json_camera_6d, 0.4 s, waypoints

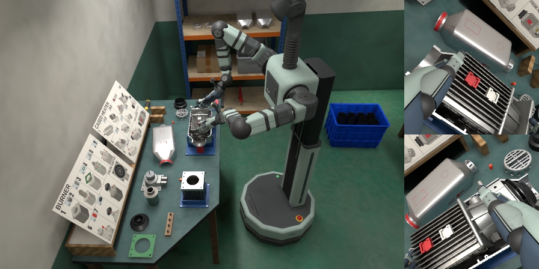R 26 -149 1710, -30 90 -31, -53 11 84, 27, tips 47 87 63, 23 120 81, 5 133 80, -14 125 77. L 24 -95 1666, -28 -39 88, 59 -79 -17, 24, tips 46 -87 63, 23 -120 82, 4 -129 86, -15 -122 82. Base. Camera 2060, -7 -73 -68
{"right": {"position": [0.026, -0.149, 1.710], "rotation": [-0.794, -0.413, -0.447, -0.532, 0.114, 0.839], "gripper": 0.027, "thumb": [0.047, 0.087, 0.063], "index": [0.023, 0.120, 0.081], "middle": [0.005, 0.133, 0.080], "ring": [-0.014, 0.125, 0.077]}, "left": {"position": [0.024, -0.095, 1.666], "rotation": [-0.759, -0.468, -0.453, 0.588, -0.791, -0.167], "gripper": 0.024, "thumb": [0.046, -0.087, 0.063], "index": [0.023, -0.120, 0.082], "middle": [0.004, -0.129, 0.086], "ring": [-0.015, -0.122, 0.082]}, "base": [0.000, 0.000, 0.000]}

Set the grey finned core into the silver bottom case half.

{"right": {"position": [0.025, -0.135, 1.692], "rotation": [-0.783, -0.432, -0.447, -0.567, 0.199, 0.800], "gripper": 0.013, "thumb": [0.047, 0.087, 0.062], "index": [0.022, 0.119, 0.082], "middle": [0.009, 0.102, 0.105], "ring": [-0.010, 0.096, 0.100]}, "left": {"position": [0.031, -0.117, 1.678], "rotation": [-0.748, -0.472, -0.466, 0.623, -0.741, -0.250], "gripper": 0.010, "thumb": [0.047, -0.088, 0.063], "index": [0.021, -0.108, 0.092], "middle": [0.008, -0.102, 0.105], "ring": [-0.010, -0.098, 0.099]}, "base": [0.000, 0.000, 0.000]}
